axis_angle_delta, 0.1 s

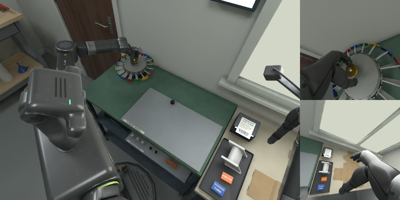R 501 -285 541, 0 0 -100, 100 0 0, 96, tips 15 -12 123, 21 106 124, 4 106 125, -13 107 122, -28 104 102. L 470 598 127, 0 0 -100, -76 -65 0, 52, tips 16 -13 124, 23 -80 126, 6 -80 125, -10 -41 65, -22 -40 59. Base. Camera 101 -289 943, 29 52 -80, 87 -50 -1

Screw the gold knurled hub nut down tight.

right position: 0.0 0.0 0.0; rotation: 0.72 0.69 -0.02 0.1
left position: 0.1 0.0 0.0; rotation: 0.00 0.00 1.00 25.0; gripper: 5.2; thumb: 0.0 -0.1 0.0; index: 0.0 0.0 0.0; middle: 0.0 0.0 0.0; ring: 0.0 0.0 0.0; little: 0.1 0.0 0.1
base: 0.0 0.0 0.0
